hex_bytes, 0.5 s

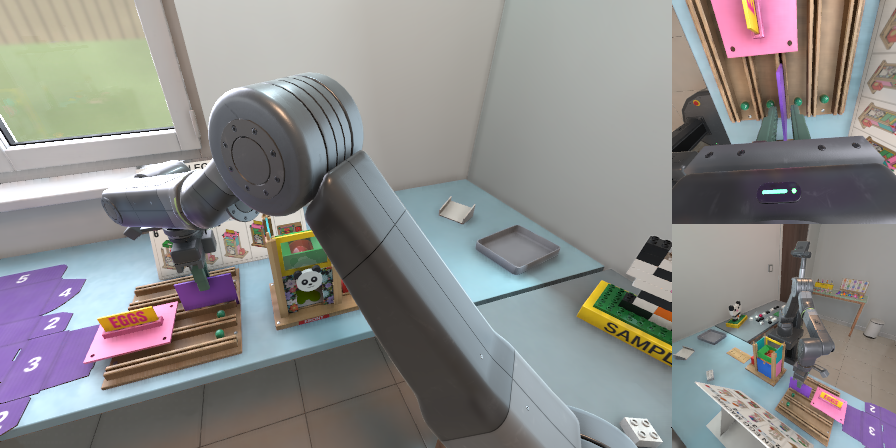R -299 446 483, 0 100 0, -28 0 96, 19. Base. Camera 1303, -2 54 84, 100 3 0

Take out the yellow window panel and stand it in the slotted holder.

5EB74A3DC800800800D46800800800
